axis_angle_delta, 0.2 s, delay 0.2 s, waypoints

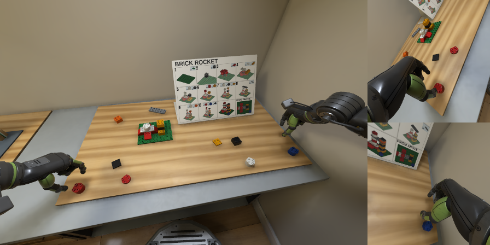R 458 -426 105, 1 1 -100, 94 -34 0, 27, tips 15 17 125, 15 76 125, 7 43 74, -10 40 66, -21 40 59. L 285 345 84, 0 -1 -100, -87 50 -1, 28, tips 15 -17 124, 15 -77 125, 6 -43 74, -10 -40 66, -21 -39 59. Base. Head -2 46. Camera 99 -3 523, 70 -2 -72, -3 -100 0

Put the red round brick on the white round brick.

right position: 0.0 0.0 0.0; rotation: -0.25 0.97 -0.01 0.1; gripper: 2.7; thumb: 0.0 0.0 0.0; index: 0.0 0.0 0.0; middle: 0.0 0.0 0.0; ring: 0.0 0.0 0.0; little: 0.0 0.0 0.0
left position: -1.0 1.1 -2.0; rotation: 0.01 0.15 -0.99 3.0; gripper: 2.9; thumb: 0.0 0.0 0.0; index: 0.0 0.0 0.0; middle: 0.0 0.0 0.0; ring: 0.0 0.0 -0.1; little: 0.0 0.0 -0.1
base: 0.0 0.0 0.0
